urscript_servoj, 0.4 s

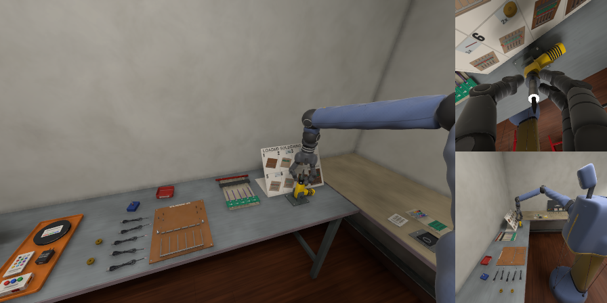R joints 123 58 -139 86 -71 18 -120, 770 -641 951, 0 -1 -100, -59 -80 1, 28, tips 0 -25 177, 15 24 178, -15 26 178. Torso joints 677. Base. Head -16 27. Camera 144 -34 1522, 86 -24 -46, -27 -96 0
servoj([2.1440, 1.0042, -2.4299, 1.4963, -1.2365, 0.3106, -2.0899])
rq_move(209)
set_thumb([0.000, -0.025, 0.177])
set_index([0.015, 0.024, 0.178])
set_middle([-0.015, 0.026, 0.178])
set_torso([0.677])
set_base([0.000, 0.000, 0.0000])
set_head([-0.2765, 0.4688])

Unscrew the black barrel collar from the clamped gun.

servoj([2.0830, 1.0307, -2.3262, 1.4729, -1.2960, 0.2803, -1.3072])
rq_move(202)
set_thumb([0.000, -0.028, 0.177])
set_index([0.015, 0.027, 0.178])
set_middle([-0.015, 0.027, 0.178])
set_torso([0.679])
